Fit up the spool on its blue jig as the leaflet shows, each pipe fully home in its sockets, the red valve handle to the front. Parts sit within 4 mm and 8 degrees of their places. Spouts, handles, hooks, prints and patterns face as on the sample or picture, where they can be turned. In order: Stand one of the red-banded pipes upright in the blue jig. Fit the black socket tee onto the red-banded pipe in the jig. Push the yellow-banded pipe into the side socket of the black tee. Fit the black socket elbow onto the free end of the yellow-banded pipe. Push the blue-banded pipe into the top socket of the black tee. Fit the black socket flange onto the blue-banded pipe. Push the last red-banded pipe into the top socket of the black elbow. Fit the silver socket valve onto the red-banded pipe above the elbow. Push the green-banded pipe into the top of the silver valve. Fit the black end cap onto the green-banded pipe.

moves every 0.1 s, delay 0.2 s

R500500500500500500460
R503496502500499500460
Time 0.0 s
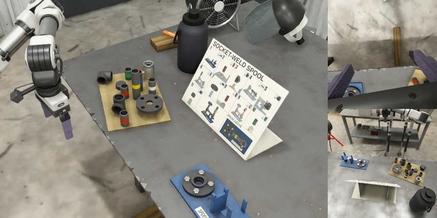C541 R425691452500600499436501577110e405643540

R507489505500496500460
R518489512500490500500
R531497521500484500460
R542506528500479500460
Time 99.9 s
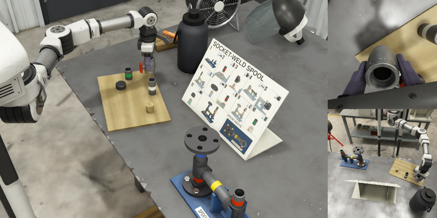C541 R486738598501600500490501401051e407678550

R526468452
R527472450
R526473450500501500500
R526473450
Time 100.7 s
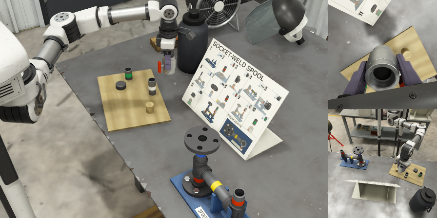C541 R507711557501600500488500401051e417664548

R525476447
R524478447500501500500
R523480446
R522482445500501500500
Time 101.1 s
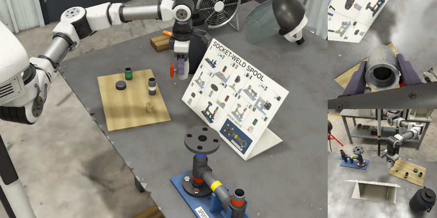C541 R518700534501600500487500401051e429658543

R521483444
R520485443500501500500
R519487442
R518489442500501500500
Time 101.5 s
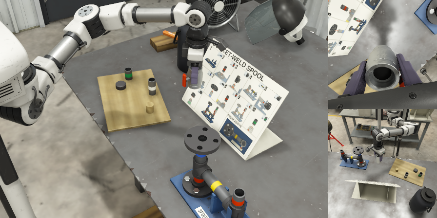C541 R528693510501600500486500401051e442652535

R517491441e532497472
R516493440
R516495440499501500500
R514497440
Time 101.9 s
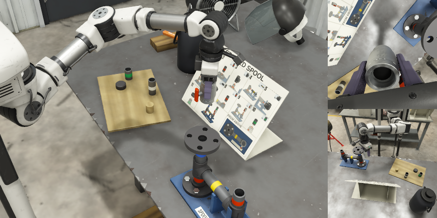C541 R536689484500600500484500401051e456649524

R513498440500501499500
R512499439
R512500439500501500500
R512500439
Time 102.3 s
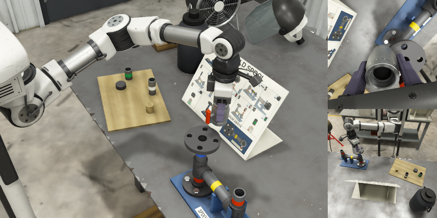C541 R542688458500600500483500401051e469648508

R512501440
R511506441500501499500
R510514444
R509523456499501500500
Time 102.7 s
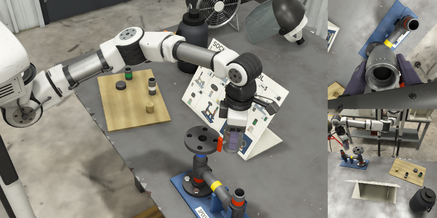C541 R548688431500600500482500402051e479648488

R507529471
R503527486
R501519495
R500509500
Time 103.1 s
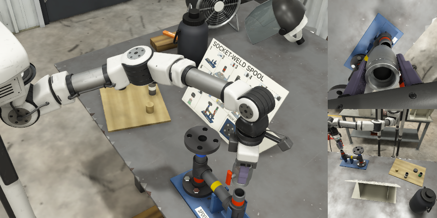C541 R551698411500600499481499402051e485653472

hold
hold
hold
hold
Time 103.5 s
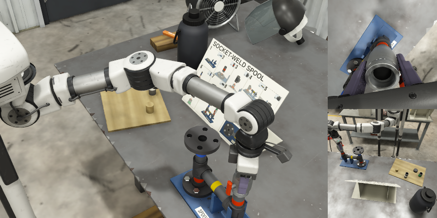C541 R552704410500600499481499402051e486656472

R500499500
R499501500
R499503500501500499500
R499503500
R499502500500500500500
R500502500
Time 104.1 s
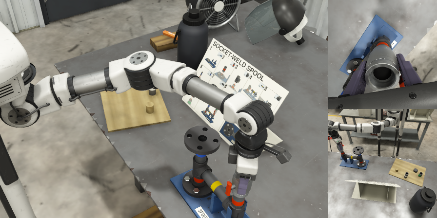C541 R551705410501600500481500402051e486656472

R500503500
R500504500
R500504500
R500504500
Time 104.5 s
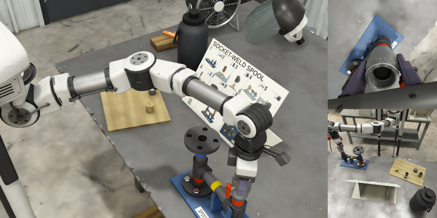C541 R551707410501600500481500402051e486657472

R499504500
R499503500
R500501500
hold
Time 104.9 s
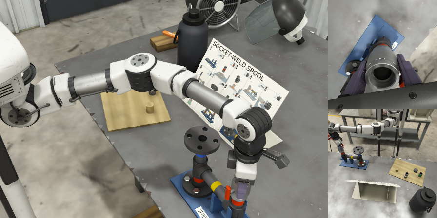C541 R551709410501600500481500402051e486658473

hold
R500499500
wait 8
R500500500500500500510
hold
hold
hold
hold
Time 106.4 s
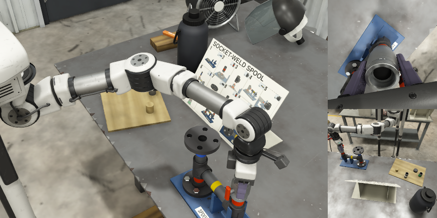C541 R551709410501600499481500402051e486659473

hold
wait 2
R500492500
R500482500
R498468503
